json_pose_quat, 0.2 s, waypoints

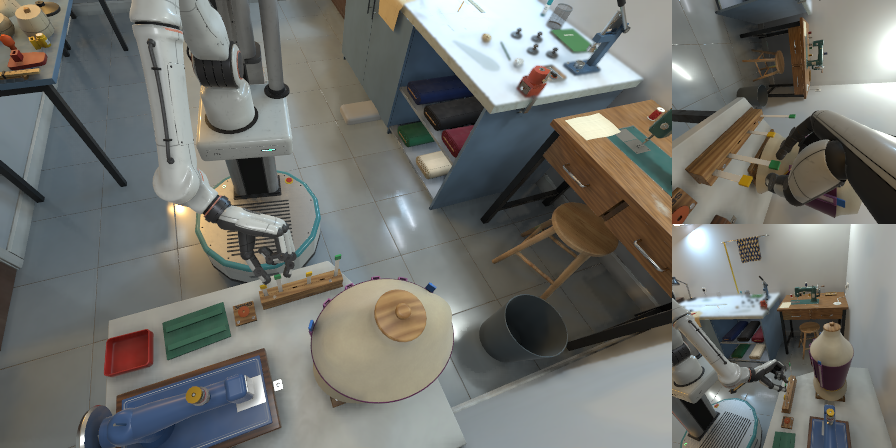R 636 100 168, 72 14 -68, -18 98 1, 14, tips 30 42 177, 31 93 178, 9 62 106, -14 57 94, -30 54 89. Camera 949 143 881, -52 15 -84, 17 98 7
{"arm": {"position": [0.636, 0.100, 0.168], "rotation": [0.399, -0.081, 0.913, 0.041], "gripper": 0.014, "thumb": [0.030, 0.042, 0.177], "index": [0.031, 0.093, 0.178], "middle": [0.009, 0.062, 0.106], "ring": [-0.014, 0.057, 0.094], "little": [-0.030, 0.054, 0.089]}}

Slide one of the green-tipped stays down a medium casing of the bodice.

{"arm": {"gripper": 0.013, "thumb": [0.029, 0.045, 0.177], "index": [0.031, 0.092, 0.178], "ring": [-0.014, 0.057, 0.095]}}
